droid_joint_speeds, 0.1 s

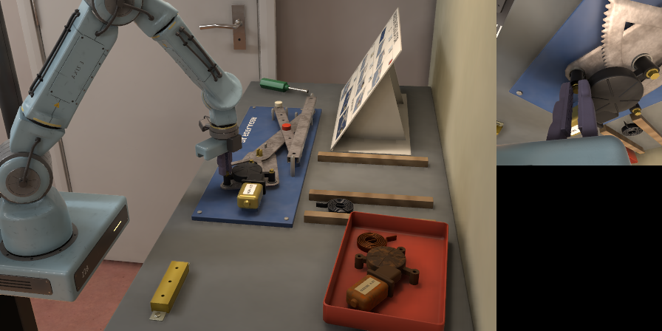R joints -30 30 6 115 -16 40 61, 432 255 56, 0 0 -100, 52 85 0, 8. Torso joints 571. Base. Camera 769 -1006 727, -19 87 -46, 98 20 -4

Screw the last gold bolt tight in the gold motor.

[-0.04, 0.00, -0.04, 0.00, 0.04, 0.00, 0.14, 1.00, 0.000, 0.000, 0.000, 0.00]
